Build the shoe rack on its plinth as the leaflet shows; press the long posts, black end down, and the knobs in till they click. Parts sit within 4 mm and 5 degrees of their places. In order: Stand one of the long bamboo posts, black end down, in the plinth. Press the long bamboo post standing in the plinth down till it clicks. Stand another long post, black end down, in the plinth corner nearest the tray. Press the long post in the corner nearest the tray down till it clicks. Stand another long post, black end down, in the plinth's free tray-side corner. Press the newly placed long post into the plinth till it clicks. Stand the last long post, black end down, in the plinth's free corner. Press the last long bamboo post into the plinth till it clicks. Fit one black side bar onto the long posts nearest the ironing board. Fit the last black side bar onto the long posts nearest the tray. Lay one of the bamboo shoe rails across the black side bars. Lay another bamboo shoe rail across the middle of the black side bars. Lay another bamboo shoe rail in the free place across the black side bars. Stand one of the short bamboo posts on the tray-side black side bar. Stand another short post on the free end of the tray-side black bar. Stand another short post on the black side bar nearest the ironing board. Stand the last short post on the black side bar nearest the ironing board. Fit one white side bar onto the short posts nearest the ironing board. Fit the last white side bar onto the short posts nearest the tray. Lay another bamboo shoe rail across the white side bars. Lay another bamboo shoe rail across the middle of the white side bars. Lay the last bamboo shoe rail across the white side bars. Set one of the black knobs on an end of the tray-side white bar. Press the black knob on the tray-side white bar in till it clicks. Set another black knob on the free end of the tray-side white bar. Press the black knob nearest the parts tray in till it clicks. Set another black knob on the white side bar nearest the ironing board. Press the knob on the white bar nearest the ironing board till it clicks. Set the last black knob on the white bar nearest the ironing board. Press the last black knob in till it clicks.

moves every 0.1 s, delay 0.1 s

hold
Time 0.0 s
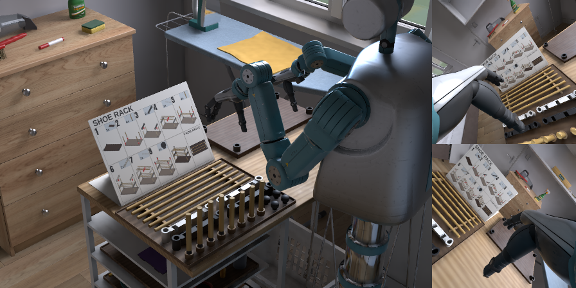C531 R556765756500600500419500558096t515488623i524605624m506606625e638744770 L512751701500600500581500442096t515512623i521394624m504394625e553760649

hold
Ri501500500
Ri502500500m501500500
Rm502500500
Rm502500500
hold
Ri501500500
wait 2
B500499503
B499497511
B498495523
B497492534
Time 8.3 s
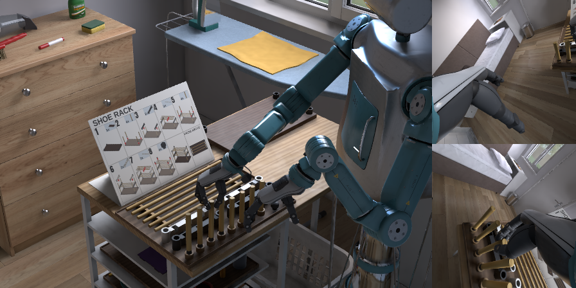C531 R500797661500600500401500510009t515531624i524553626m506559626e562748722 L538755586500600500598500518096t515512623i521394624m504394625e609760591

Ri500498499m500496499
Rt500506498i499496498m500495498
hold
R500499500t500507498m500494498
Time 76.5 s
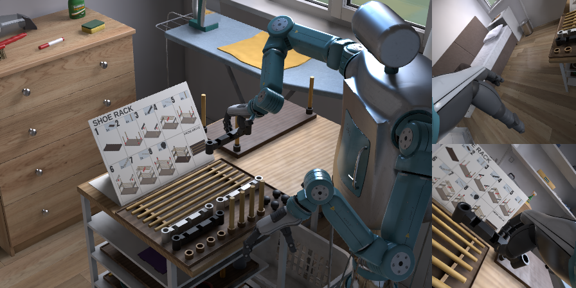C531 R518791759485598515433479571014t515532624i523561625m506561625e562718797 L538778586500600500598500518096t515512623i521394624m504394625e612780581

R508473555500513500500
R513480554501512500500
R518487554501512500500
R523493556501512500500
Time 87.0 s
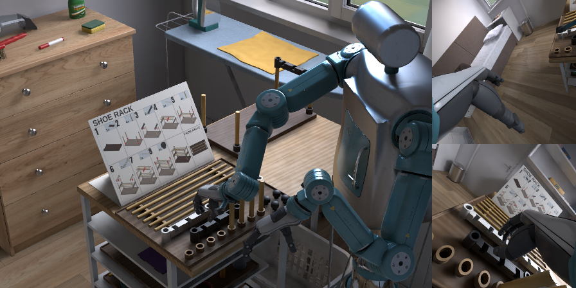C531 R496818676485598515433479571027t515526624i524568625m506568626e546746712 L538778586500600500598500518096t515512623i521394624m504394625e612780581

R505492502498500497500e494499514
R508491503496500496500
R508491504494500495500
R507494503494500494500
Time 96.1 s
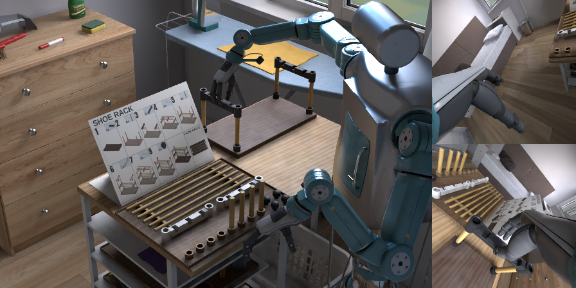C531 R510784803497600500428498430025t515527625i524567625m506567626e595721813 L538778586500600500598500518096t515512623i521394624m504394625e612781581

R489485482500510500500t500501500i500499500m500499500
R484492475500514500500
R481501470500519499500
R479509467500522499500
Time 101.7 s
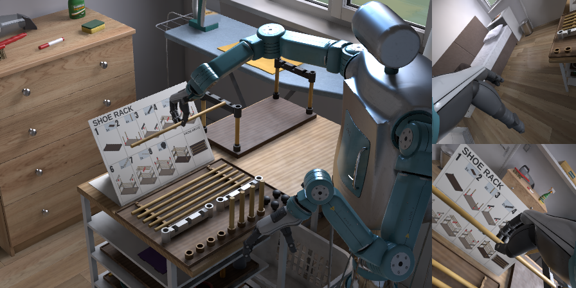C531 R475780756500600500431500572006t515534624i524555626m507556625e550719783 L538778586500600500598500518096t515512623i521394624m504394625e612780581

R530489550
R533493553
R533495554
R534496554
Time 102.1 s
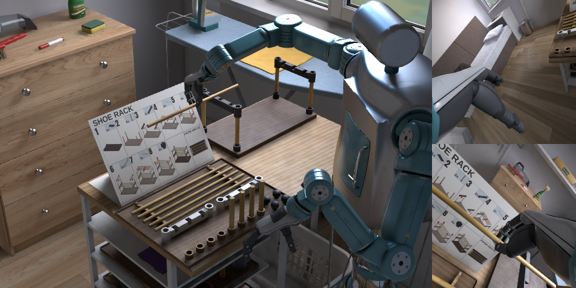C531 R487774777500600500431500572006t515534624i524555626m507556625e566718800 L538778586500600500598500518096t515512623i521394624m504394625e612780581

R534497554
R534498554
R534498555
R535498555e548506511
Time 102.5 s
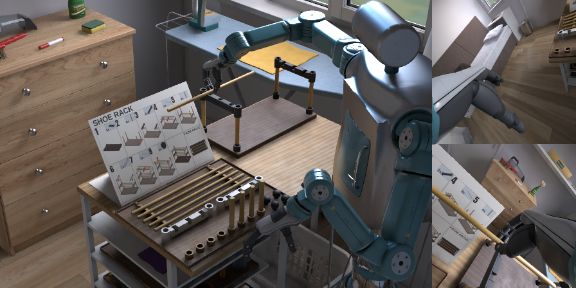C531 R502772801500600500431500572006t515534624i524555626m507556625e588719811 L538778586500600500598500518096t515512623i521394624m504394625e612780581

R535499554e546507508
R534499554e542507505
R534499554e538505503
R533501552e533505501
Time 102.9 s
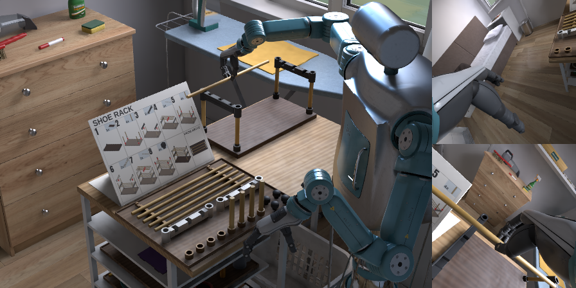C531 R517772825500600500431500572006t515534624i524555626m507556625e608722815 L538778586500600500598500518096t515512623i521394624m504394625e611781581

R531504549e527504499
R526509542e520504499
R520512532e514503499
R513514520e508502500
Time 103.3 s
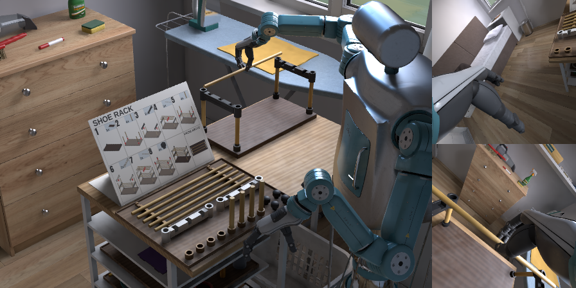C531 R531773846500600500431500572006t515534624i524555626m507556625e620724814 L538778586500600500598500518096t515512623i521394624m504394625e612781581

R507514511501500500500e503501500
R503509504e501501501
R501504501e500500501
R500502500e500500500
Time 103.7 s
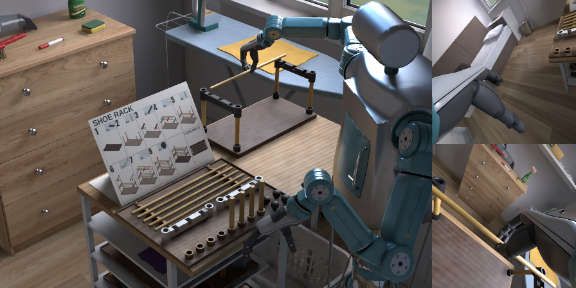C531 R535779852500600500431500572006t515534624i524555626m507556625e622725814 L538778586500600500598500518096t515512623i521394624m504394625e612781581

Re499500500
hold
hold
R498502501498501502500
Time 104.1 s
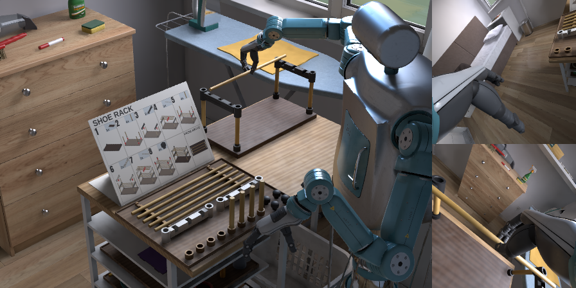C531 R535779852500600500431500572006t515534624i524555626m507556625e622725814 L538778586500600500598500518096t515512623i521394624m504394625e612781581

R496505501496502504500
R497508501
R499509500498500502500
R501507500
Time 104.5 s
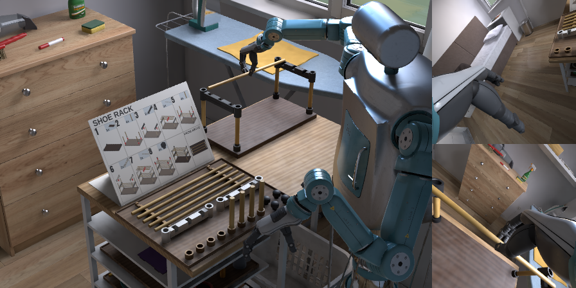C531 R533782852496600496432500573006t515534624i524555626m507556625e621725814 L538778586500600500598500518096t515512623i521394624m504394625e612781581

R502504501
R501502501
hold
hold
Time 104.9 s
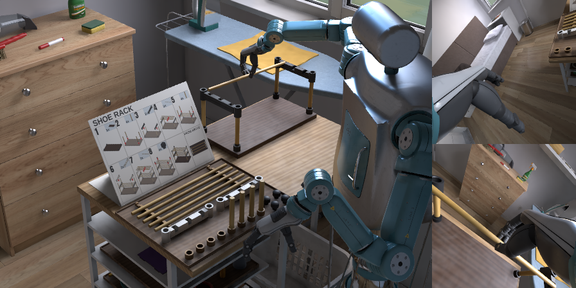C531 R534784852495600496432500573006t515534624i524555626m507556625e622725814 L538778586500600500598500518096t515512623i521394624m504394625e612781581

hold
R501501501
R502504502501500499500
R502506502502501498500
R501507500503500497500
R500507499
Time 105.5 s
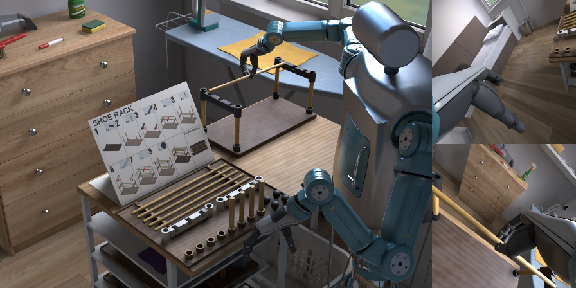C531 R534785853497600497432500574006t515534624i524555626m507556625e621725814 L538778586500600500598500518096t515512623i521394624m504394625e612781581

R499506499501500498500
R499503500
R499502500
hold
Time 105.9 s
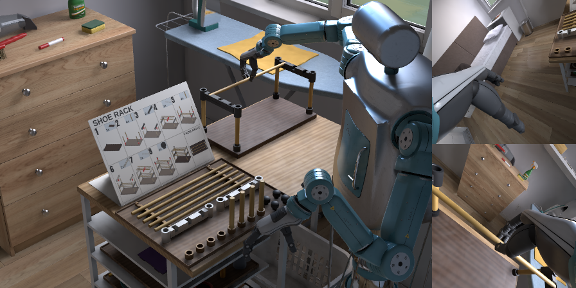C531 R534787853500600499432500573006t515534624i524555626m507556625e620725814 L538778586500600500598500518096t515512623i521394624m504394625e612781581

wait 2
R500499499t501507498i499496498m499496498
Rt500501500i500500501m500499500
R500499500t500499500i500501500m500501500
Rt500499500i500501500m500502500
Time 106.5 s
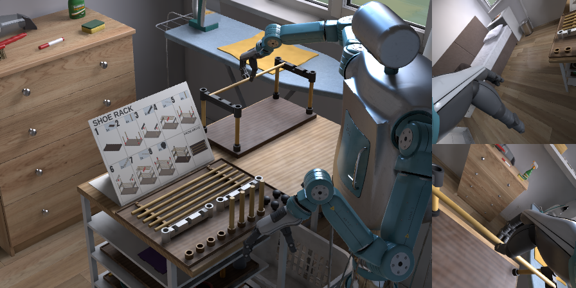C531 R534787852500600499432500573008t515533624i524556626m507556625e620725814 L538778586500600500598500518096t515512623i521394624m504394625e612781581

Rt500498499i500502499m500502499
Rt500498500i500503500m500503500
Rt500496500i500507500m500506500
R500499500t500499500i500505499m500503500
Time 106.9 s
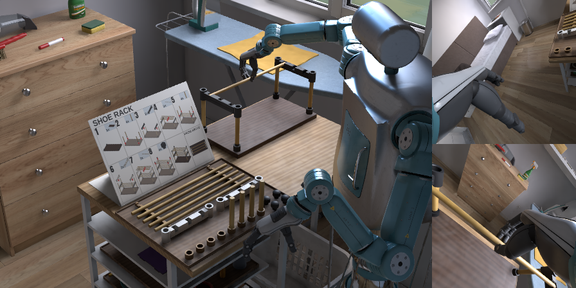C531 R534787852500600499432500573013t515531624i524558626m507559625e620725814 L538778586500600500598500518096t515512623i521394624m504394625e612781581

R500494500t500499500i500504499m500504500
R499488498t500501500i500502500
R496483492
R492479484e499500499
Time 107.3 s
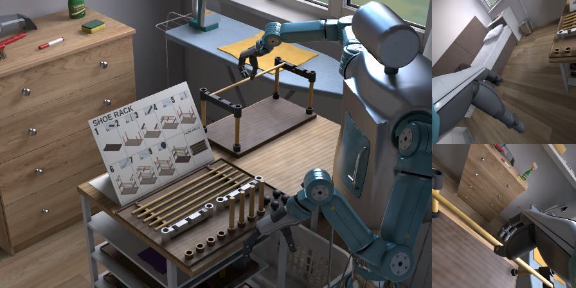C531 R534785852500600499432500573020t515529624i524564625m507564625e620724814 L538778586500600500598500518096t515512623i521394624m504394625e612781581

R485481472e495501500
R479485461e488500501
R475489453
R473493448
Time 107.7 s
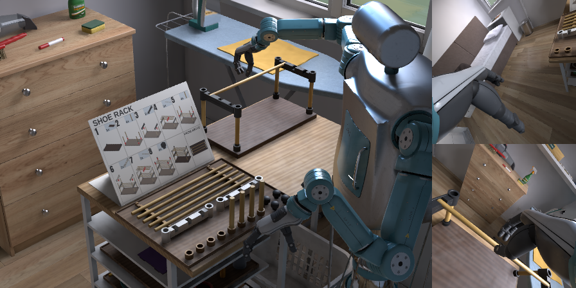C531 R528777841500600499432500574020t515530624i524564626m507565625e618724815 L538778586500600500598500518096t515512623i521394624m504394625e612781581

R473497446500499500500
R473499445
R472501445
R472504445
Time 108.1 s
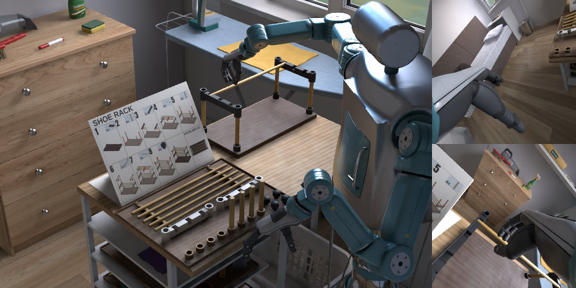C531 R516775817499600500432500573020t515530624i524564626m507565625e606722815 L538778586500600500598500518096t515512623i521394624m504394625e612781581

R473509445
R474514446
R476520447e451496482
R476524448
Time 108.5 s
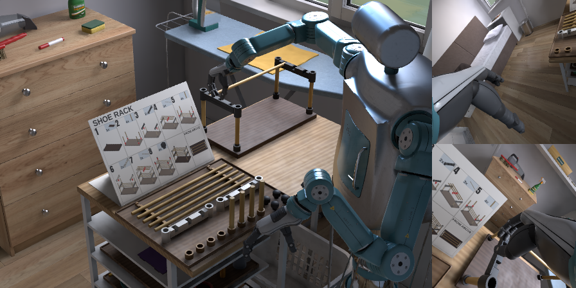C531 R504778794499600500432500573020t515530624i524564626m507565625e586720811 L538778586500600500598500518096t515512623i521394624m504394625e612781581

R476524449500499500500
R478527450
R477528450500500500500
R477529450
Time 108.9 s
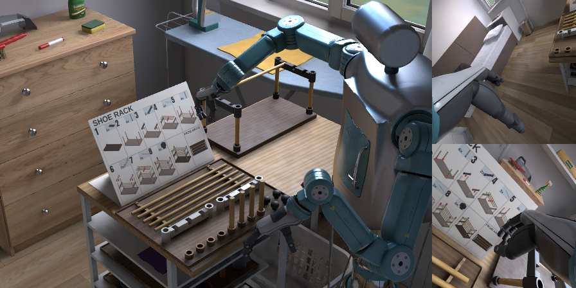C531 R494789771500600500431500573020t515530624i524564626m507565625e565721799 L538778586500600500598500518096t515512623i521394624m504394625e612780581

R478529450
R478529450e467514454
R479530452
R480531455
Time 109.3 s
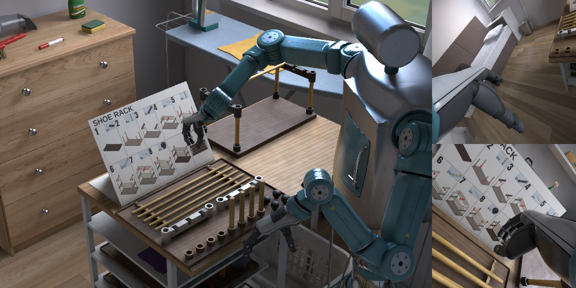C531 R484802749501600500432501573020t515530624i524564626m507565625e548727781 L538778586500600500598500518096t515512623i521394624m504394625e612780581

R483531462
R487530471
R492525483
R496519492
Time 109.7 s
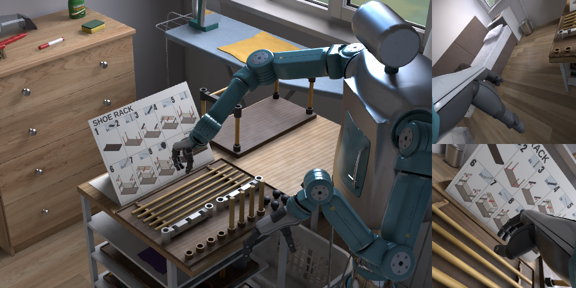C531 R476816733501600500432501573020t515530624i524564626m507565625e541737761 L538778586500600500598500518096t515512623i521394624m504394625e612780581

R498511497
R499505500
R500502500
hold
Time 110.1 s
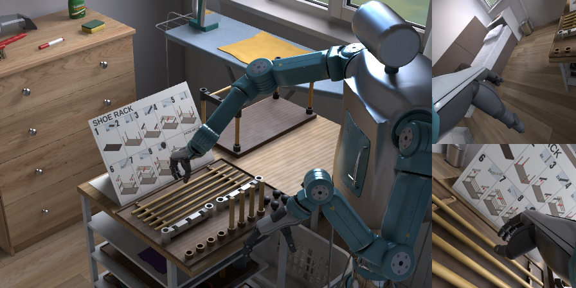C531 R475821730500600500431500573020t515530624i524564626m507565625e541740757 L538778586500600500598500518096t515512623i521394624m504394625e612780581

hold
hold
R499503501
R498507502501499500500
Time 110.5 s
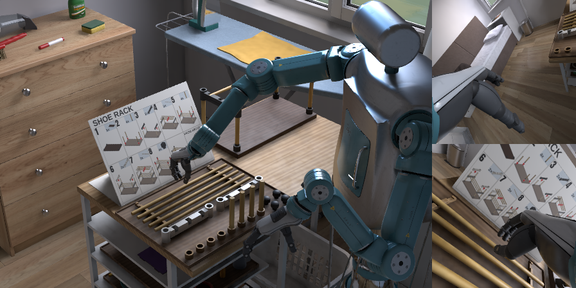C531 R475822730500600500431500573020t515530624i524564626m507565625e541741757 L538778586500600500598500518096t515512623i521394624m504394625e612780581

R498512502
R498514502e500506493
R499514500e500505493
R500512500t500502500i500496500m500498500
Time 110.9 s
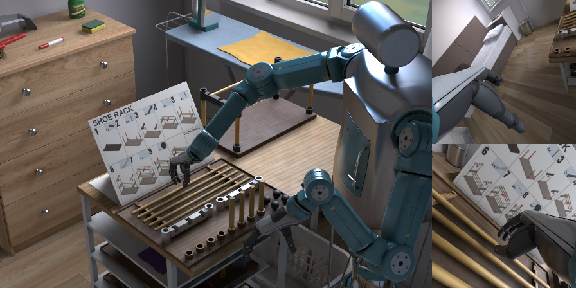C531 R474827731500600501431500572020t515530624i524564626m507565625e541743754 L538778586500600500598500518096t515512623i521394624m504394625e612780581

R501508500t500505500i500494500m500495500
R501505499i500494499
Rt500504500i500494499m500495500
Rt500498500i500495500m500495500
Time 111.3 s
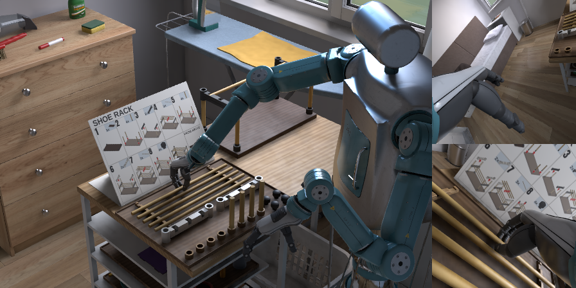C531 R475830731500600501431500572011t515533624i524558625m507560625e541745753 L538778586500600500598500518096t515512623i521394624m504394625e612781581

Ri500501500m500495500
Rm499495500
Rt501502500i499499500m499500500
Rt501509498i499495499m499498498
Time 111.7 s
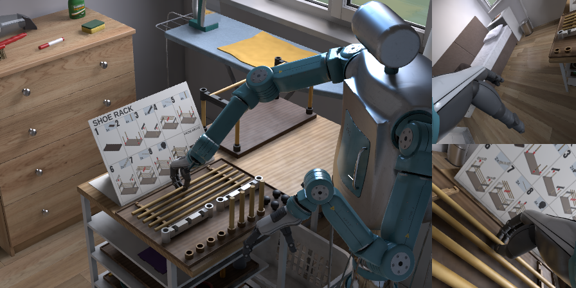C531 R475830731500600501431500572011t514530624i524558625m506555626e541745752 L538778586500600500598500518096t515512623i521394624m504394625e612781581

Rt502514496i499492498m500496497
Rt502516495i499492497m500493496
R500499500t501515495
R500492500i498492497m499493497
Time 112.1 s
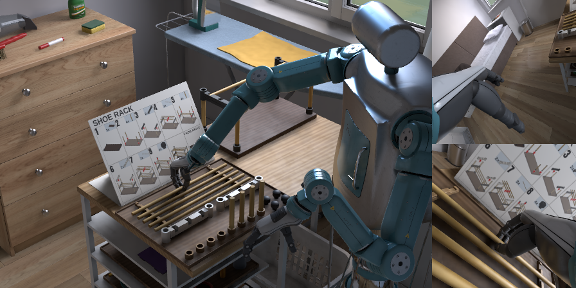C531 R475830731500600501431500572007t515534624i524555625m507556625e541745753 L538778586500600500598500518096t515512623i521394624m504394625e612781581

R500483501
R500472504
R500462509500499500500
R499452515e501470528
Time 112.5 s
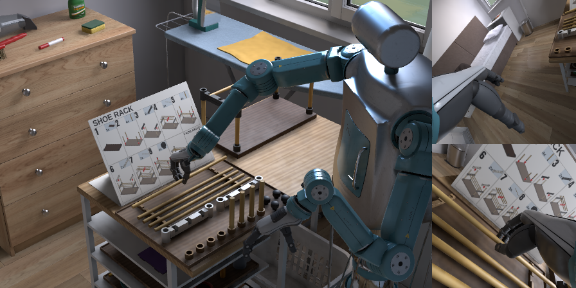C531 R475821732500600501431499572007t515534624i524555625m506556625e541741756 L538778586500600500598500518096t515512623i521394624m504394625e612781581

R499446520500498499500e503466530
R500444524500498499500e508467533
R501444527500498499500e511470532
R504447529500498499500e514474532
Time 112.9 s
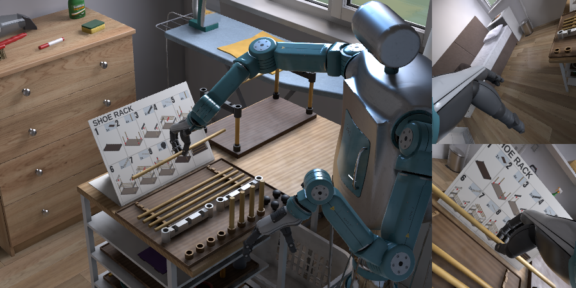C531 R475798741500600501429499570007t515534624i524555625m506556625e543728770 L538778586500600500598500518096t515512623i521394624m504394625e612780581

R507452530500498500500e517476531
R512462532
R518471535
R526482542
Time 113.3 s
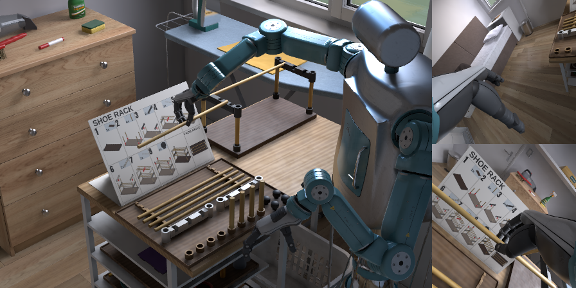C531 R479779755499600501427499568007t515534624i524555625m506556625e550717784 L538778586500600500598500518096t515512623i521394624m504394625e612780581

R531487547500501499500
R535492550
R536495551
R537497551500501500500
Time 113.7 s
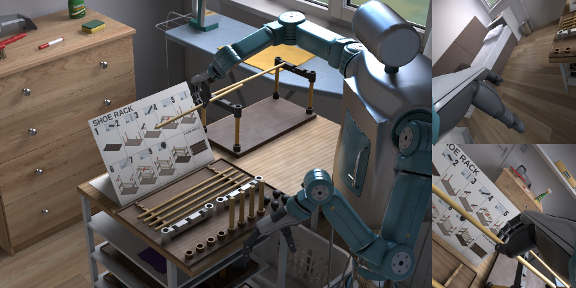C531 R493773775500600500427500569007t515534624i524555625m506556625e567717800 L538778586500600500598500518096t515512623i521394624m504394625e612780581

R538497551
R538498551500502499500
R538498551
R538499551e555512510
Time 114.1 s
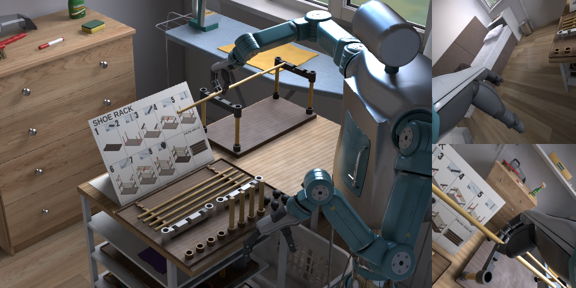C531 R509772797500600500429500570007t515534624i524555625m506556625e590719812 L538778586500600500598500518096t515512623i521394624m504394625e612780581

R538499551500501500500e554513505
R538499551e551513501
R539499550500501500500e548509498
R538502549e542508495
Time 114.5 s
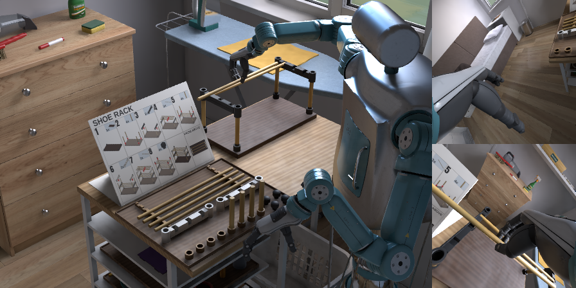C531 R526772820500600500429500571007t515534624i524555625m506556625e614725815 L538778586500600500598500518096t515512623i521394624m504394625e612780581

R535504546500501499500e535506494
R529508539e527505494
R524513531501501500500
R515514520501501500500
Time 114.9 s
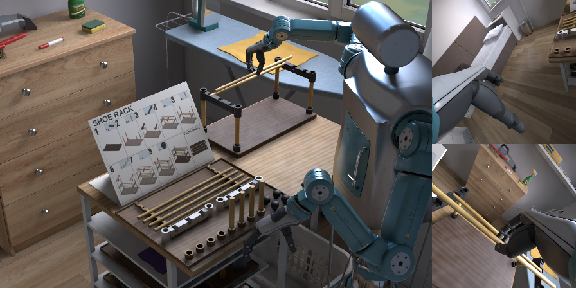C531 R541774838500600500430500572007t515534624i524555625m506556625e630727812 L538778586500600500598500518096t515512623i521394624m504394625e612780581

R507513510
R503509504
R501504501
R500502500
